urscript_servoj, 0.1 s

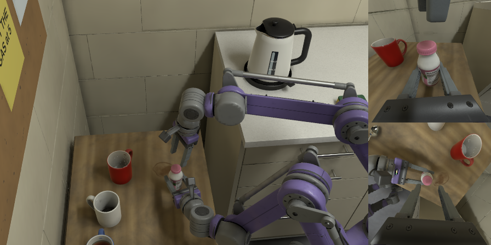R joints -30 31 81 -6 72 138, 523 134 178, 14 6 -99, 95 -30 11, 46. L joints 10 24 146 73 40 97, 537 137 60, 81 -47 -34, -50 -87 0, 41. Torso joints 199. Camera 22 770 1201, 41 -54 -73, -78 -63 3
servoj([-0.5274, 0.5346, 1.4088, -0.1099, 1.2601, 2.4132]) # right
rq_move(107) # right
servoj([0.1738, 0.4257, 2.5448, 1.2812, 0.6950, 1.7014]) # left
rq_move(125) # left
set_torso([0.199])

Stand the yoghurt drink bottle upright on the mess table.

servoj([-0.5132, 0.3892, 1.4508, -0.1187, 1.1033, 2.4127]) # right
servoj([0.1736, 0.4405, 2.5554, 1.2691, 0.6977, 1.7155]) # left
rq_move(144) # left
